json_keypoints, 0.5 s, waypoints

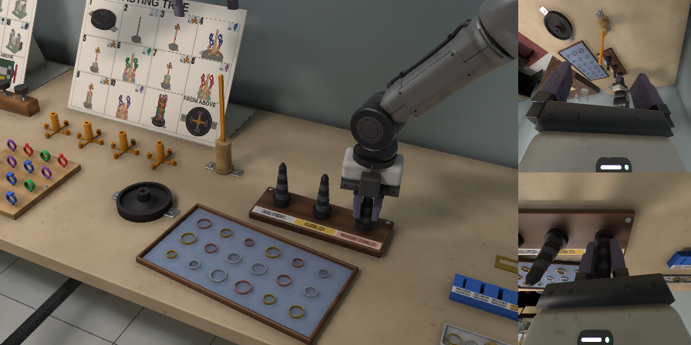R 114 -350 61, -1 0 -100, 9 -100 0, 20. L 279 14 319, -20 -18 -96, 67 -74 0, 94. Base. Camera -669 -430 670, 77 27 -57, 34 -94 0
{"right": {"points": [114.6, -349.3, 181.3, 111.9, -329.5, 61.2, 115.6, -369.5, 61.3]}, "left": {"points": [303.0, 35.3, 435.0, 317.3, -28.6, 319.4, 240.7, 55.8, 319.4]}, "base": [0.0, 0.0, 0.000]}

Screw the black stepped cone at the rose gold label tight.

{"right": {"points": [114.5, -349.4, 181.2, 122.5, -343.9, 61.1, 105.8, -355.9, 61.2]}, "left": {"points": [303.0, 34.9, 434.9, 317.4, -28.9, 319.2, 240.7, 55.5, 319.3]}, "base": [-0.1, 0.1, 0.000]}
